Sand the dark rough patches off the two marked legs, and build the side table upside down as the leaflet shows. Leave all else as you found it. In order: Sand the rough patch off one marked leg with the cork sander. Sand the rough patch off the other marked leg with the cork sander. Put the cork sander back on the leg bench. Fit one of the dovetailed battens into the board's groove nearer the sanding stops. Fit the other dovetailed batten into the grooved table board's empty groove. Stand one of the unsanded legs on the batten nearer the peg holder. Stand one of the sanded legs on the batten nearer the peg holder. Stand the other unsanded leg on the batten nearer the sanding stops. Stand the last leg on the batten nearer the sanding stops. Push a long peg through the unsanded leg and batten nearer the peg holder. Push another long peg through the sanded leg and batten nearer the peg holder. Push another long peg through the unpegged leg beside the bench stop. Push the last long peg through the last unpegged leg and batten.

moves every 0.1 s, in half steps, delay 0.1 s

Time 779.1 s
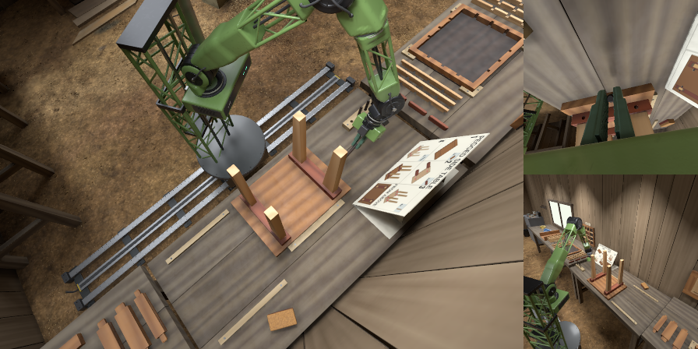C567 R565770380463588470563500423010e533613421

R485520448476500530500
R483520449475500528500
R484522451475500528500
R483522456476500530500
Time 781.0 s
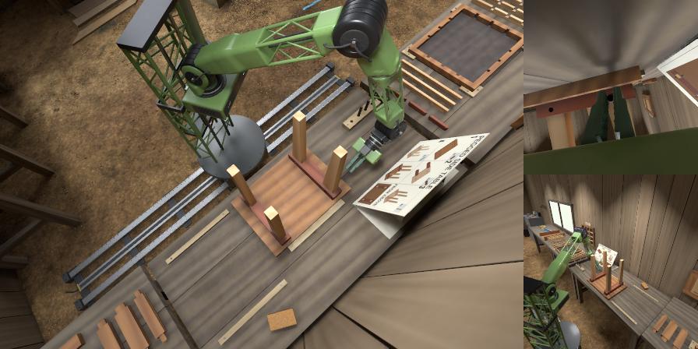C567 R556780358433550445564500423010e552644412

R481500486
R477498484
R475500480
R472500475
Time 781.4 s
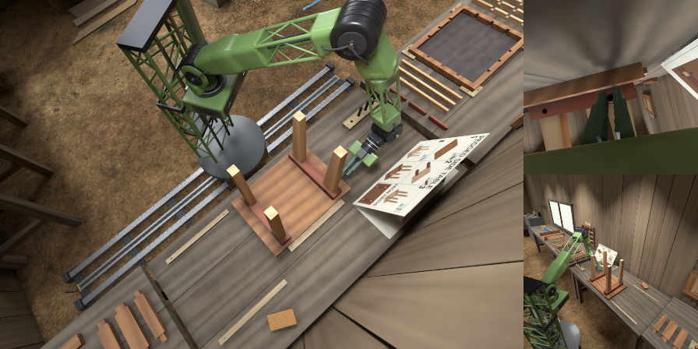C567 R552780355433550445564500423010e550643410

R468500473
R469500475
R470500476
R473500477
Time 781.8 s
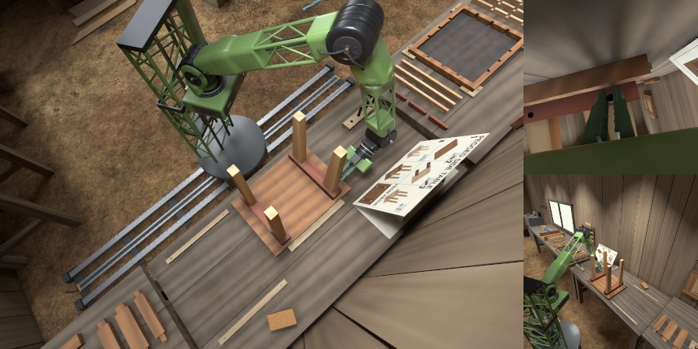C567 R545780349433550445564500423010e547642405

R478500481
R485500488
R491500494
hold
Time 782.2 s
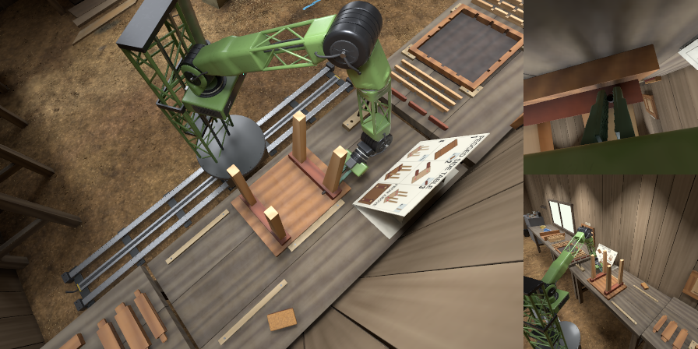C567 R541780346433550445564500423010e545641401

R499500498
hold
hold
R500500500500500500520
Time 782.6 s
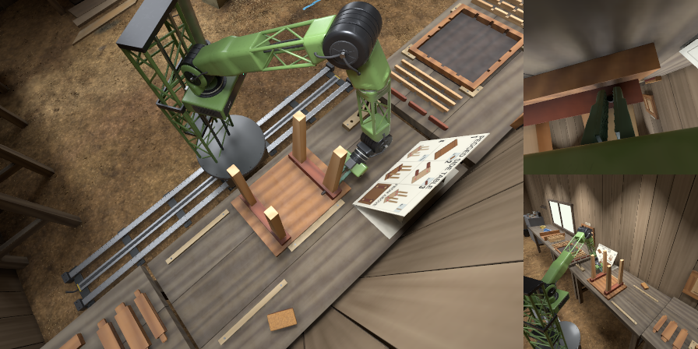C567 R540780346433550445563500423010e544641400

hold
hold
hold
R500500500
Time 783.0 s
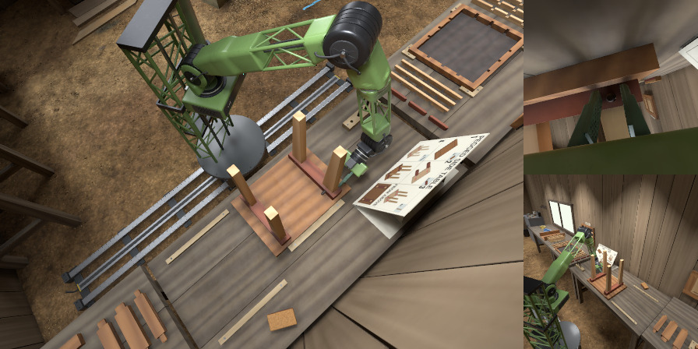C567 R541780346433550445564500423030e544641401

hold
hold
R504496502
R510492508
R518486517499498496500
